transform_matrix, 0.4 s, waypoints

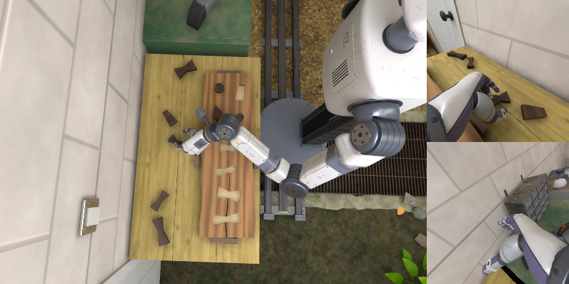R 538 -251 1279, 82 35 -45, 40 -92 1, 96, tips 15 -12 123, 21 106 124, 4 106 125, -13 107 122, -28 104 102. L 614 176 921, 53 -35 -77, -55 -84 1, 26, tips 15 -19 124, 15 -75 125, 6 -43 74, -10 -40 66, -22 -39 60. Base. Camera 492 375 1974, 0 -17 -98, -100 -3 1
right matrix: 0.411 0.400 0.819 0.538 0.185 -0.917 0.355 -0.251 0.893 0.005 -0.451 1.279; gripper: 0.096; thumb: 0.015 -0.012 0.123; index: 0.021 0.106 0.124; middle: 0.004 0.106 0.125; ring: -0.013 0.107 0.122; little: -0.028 0.104 0.102
left matrix: 0.650 -0.548 0.527 0.614 -0.420 -0.836 -0.352 0.176 0.633 0.007 -0.774 0.921; gripper: 0.026; thumb: 0.015 -0.019 0.124; index: 0.015 -0.075 0.125; middle: 0.006 -0.043 0.074; ring: -0.010 -0.040 0.066; little: -0.022 -0.039 0.060
base: 0.000 0.000 0.000

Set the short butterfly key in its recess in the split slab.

right matrix: 0.411 0.400 0.819 0.537 0.185 -0.916 0.355 -0.251 0.893 0.005 -0.450 1.280
left matrix: 0.642 -0.563 0.520 0.637 -0.437 -0.827 -0.354 0.187 0.630 0.000 -0.777 0.899; gripper: 0.025; index: 0.014 -0.076 0.126; middle: 0.006 -0.044 0.074; little: -0.021 -0.039 0.060
